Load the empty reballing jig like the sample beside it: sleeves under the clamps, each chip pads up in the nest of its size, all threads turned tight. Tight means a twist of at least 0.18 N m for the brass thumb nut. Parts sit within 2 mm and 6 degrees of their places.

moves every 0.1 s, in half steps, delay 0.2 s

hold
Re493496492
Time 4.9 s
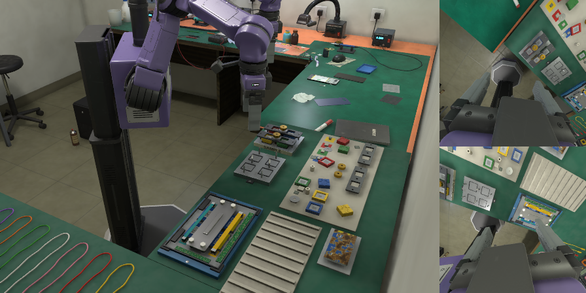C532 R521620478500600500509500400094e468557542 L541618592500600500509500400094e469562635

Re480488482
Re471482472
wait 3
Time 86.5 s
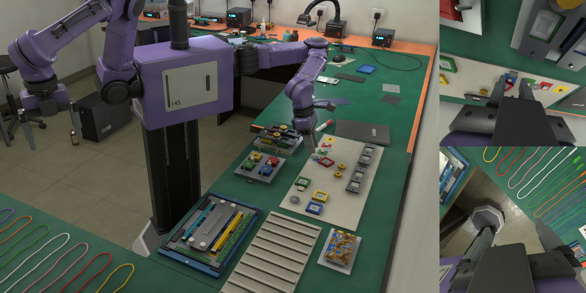C532 R404621450500600500413500451094e437555526 L579681537528595487540501592031e591622624

L508528497497496492500
L509536497497496492500
L508534497
L506524498
L504514499
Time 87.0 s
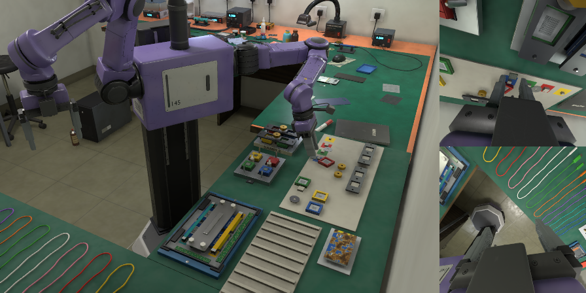C532 R404621450500600500413500451094e437555526 L580685537531594486538501592031e591623623

hold
hold
L502502499500500500484
hold
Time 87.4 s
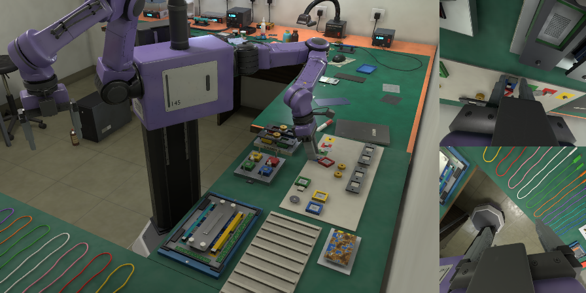C532 R404620450500600500413500451094e437555526 L581688537532594486538501592031e591623622

hold
L499502498
hold
hold
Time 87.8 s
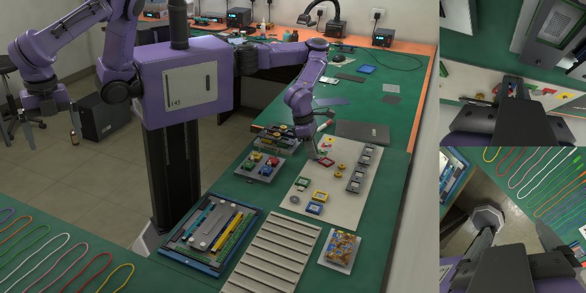C532 R404621450500600500413500451094e437555526 L581688536532594486538501592019e591623622

hold
L490478497496482506500
L478456493492462514500
L500502500500500500500
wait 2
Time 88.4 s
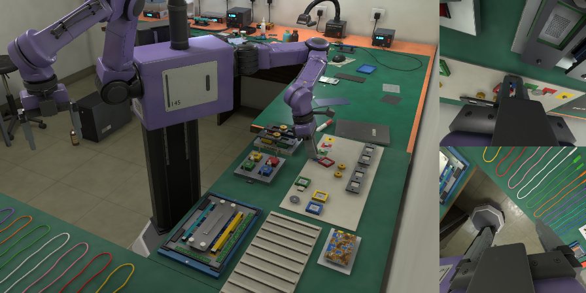C532 R403621450500600500413500451094e437555526 L581687536532594486537502593015e591623622

L500498500
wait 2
L500492500505500509500
L500480500513502523516
L499472503519506540500
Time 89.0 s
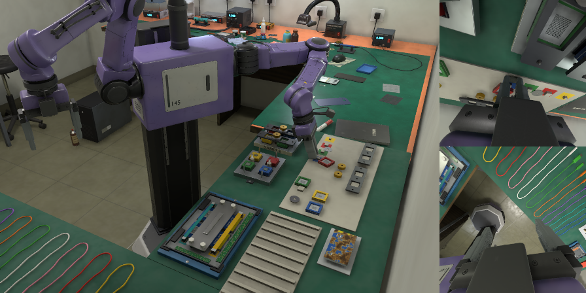C532 R404620450500600500413500451094e437555526 L581687536532594486537501593015e591623622

L495470504526508554500
L492474503522508549500
L492484501514506533500
L494492500
